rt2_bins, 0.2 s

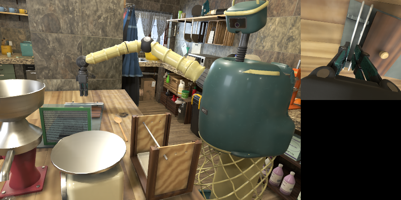R 879 -541 106, 0 0 -100, 7 100 0, 16. Base. Camera 744 831 557, -25 -91 -34, -97 24 8

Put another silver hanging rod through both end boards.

0 128 128 101 128 128 128 219 128 128 128
